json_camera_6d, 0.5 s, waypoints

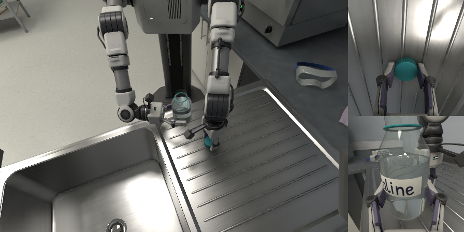R 40 -7 741, 99 4 -11, -10 81 -58, 70. L 138 96 748, 6 59 81, -38 -73 56, 44. Camera 685, -6 -59 -81
{"right": {"position": [0.040, -0.007, 0.741], "rotation": [-0.067, -0.588, -0.806, -0.098, 0.808, -0.581], "gripper": 0.070}, "left": {"position": [0.138, 0.096, 0.748], "rotation": [-0.923, 0.340, -0.179, -0.380, -0.734, 0.563], "gripper": 0.044}}

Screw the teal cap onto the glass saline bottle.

{"right": {"position": [0.040, -0.007, 0.740], "rotation": [-0.057, -0.585, -0.809, -0.094, 0.810, -0.579], "gripper": 0.060}, "left": {"position": [0.136, 0.085, 0.735], "rotation": [-0.923, 0.339, -0.181, -0.380, -0.734, 0.562], "gripper": 0.034}}
